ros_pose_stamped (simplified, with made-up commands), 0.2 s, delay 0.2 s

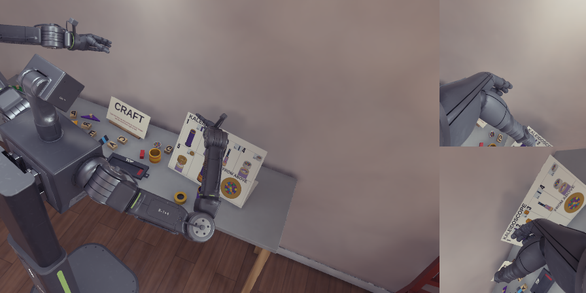R 549 -198 1207, 29 95 -8, 62 -25 -74, 66, tips 13 3 106, 18 79 106, 3 83 105, -10 84 102, -24 83 88. L 446 208 1372, 60 -71 -36, -67 -70 26, 81, tips 13 10 103, 18 -89 104, 3 -89 105, -11 -90 102, -24 -88 86. Base. Camera -299 -762 2128, 61 34 -72, 60 -79 14
right_pose: {position: {x: 0.5487, y: -0.1978, z: 1.2075}, orientation: {x: -0.716, y: -0.158, z: -0.332, w: 0.593}}
right_gripper: {position: 0.0660}
right_thumb: {thumb_x: 0.0127, thumb_y: 0.0027, thumb_z: 0.1060}
right_index: {index_x: 0.0177, index_y: 0.0793, index_z: 0.1060}
right_middle: {middle_x: 0.0034, middle_y: 0.0832, middle_z: 0.1052}
right_ring: {ring_x: -0.0104, ring_y: 0.0836, ring_z: 0.1022}
right_little: {little_x: -0.0237, little_y: 0.0831, little_z: 0.0883}
left_pose: {position: {x: 0.4464, y: 0.2076, z: 1.3723}, orientation: {x: 0.791, y: -0.239, z: 0.473, w: 0.306}}
left_gripper: {position: 0.0806}
left_thumb: {thumb_x: 0.0126, thumb_y: 0.0103, thumb_z: 0.1033}
left_index: {index_x: 0.0178, index_y: -0.0890, index_z: 0.1043}
left_middle: {middle_x: 0.0033, middle_y: -0.0895, middle_z: 0.1053}
left_ring: {ring_x: -0.0106, ring_y: -0.0901, ring_z: 0.1021}
left_little: {little_x: -0.0236, little_y: -0.0879, little_z: 0.0857}
base: {forward: 0.0000, left: 0.0000, turn_left: 0.000}

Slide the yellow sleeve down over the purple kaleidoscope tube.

right_pose: {position: {x: 0.5602, y: -0.1199, z: 1.0960}, orientation: {x: -0.762, y: -0.132, z: -0.300, w: 0.558}}
right_gripper: {position: 0.0741}
right_thumb: {thumb_x: 0.0127, thumb_y: -0.0042, thumb_z: 0.1040}
right_index: {index_x: 0.0176, index_y: 0.0828, index_z: 0.1051}
right_middle: {middle_x: 0.0034, middle_y: 0.0825, middle_z: 0.1052}
right_ring: {ring_x: -0.0105, ring_y: 0.0834, ring_z: 0.1023}
right_little: {little_x: -0.0236, little_y: 0.0835, little_z: 0.0881}
left_pose: {position: {x: 0.4462, y: 0.2080, z: 1.3723}, orientation: {x: 0.790, y: -0.239, z: 0.474, w: 0.306}}
